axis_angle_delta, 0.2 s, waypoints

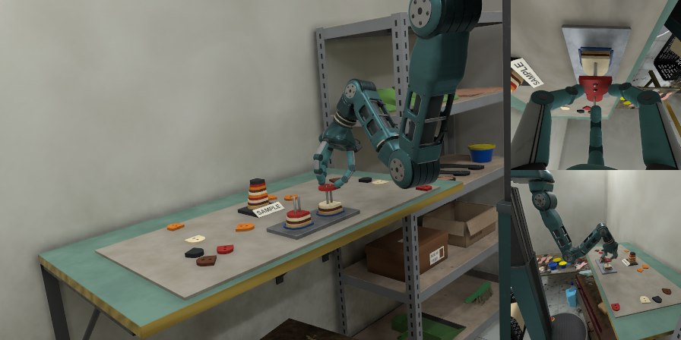R 443 -26 112, 0 49 -87, -88 41 23, 38, tips 0 -29 153, 27 15 152, -19 11 150. Base. Camera -428 905 409, 77 -61 -20, -64 -76 -11

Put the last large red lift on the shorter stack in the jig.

position: 0.0 0.0 -2.3; rotation: -0.42 -0.66 -0.62 0.1; gripper: 2.3; thumb: 0.0 0.6 -0.2; index: -0.8 -0.5 -0.2; middle: 0.0 0.0 -0.1
base: 0.0 0.0 0.0
